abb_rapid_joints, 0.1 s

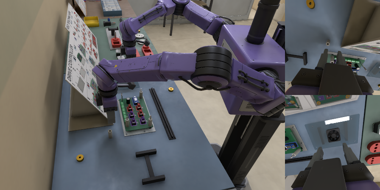R joints 114 39 64 91 -42 -96 61, 545 -190 98, -1 0 -100, 25 -97 0, 66. L joints 127 18 34 75 -18 -78 64, 596 187 99, 0 -1 -100, 24 -97 1, 31. Torso joints 656. Base. Camera 478 766 696, 0 -77 -64, -100 -2 3
T_ROB_R: MoveAbsJ [113.6,39.1,64.1,90.8,-42.2,-96.1,60.7], vmax, fine, tool0;
T_ROB_R: g_MoveTo 66.0;
T_ROB_L: MoveAbsJ [126.9,18.0,33.7,75.3,-18.0,-78.4,64.1], vmax, fine, tool0;
T_ROB_L: g_MoveTo 31.1;
Set_torso [656.4];
Set_base [0.0,0.0,0.0];

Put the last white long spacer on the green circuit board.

T_ROB_R: MoveAbsJ [108.0,36.7,65.2,84.8,-46.4,-93.2,57.5], vmax, fine, tool0;
T_ROB_L: MoveAbsJ [124.0,19.6,32.1,75.0,-20.8,-74.7,61.1], vmax, fine, tool0;
